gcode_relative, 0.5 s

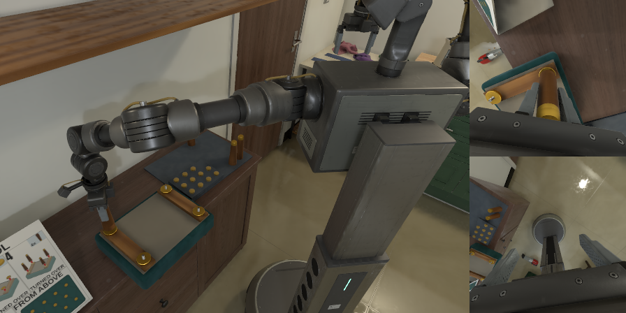R 381 -69 581, 0 0 -100, 0 -100 0, 110. L 30 800 185, 0 0 -100, 99 14 0, 32. Base. Camera -652 525 970, 76 -14 -64, -14 -99 6

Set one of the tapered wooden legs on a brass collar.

T2 G91 G1 X-0.1 Y-0.4 Z-10.4 A0.0 B0.0 C0.0 S0.2
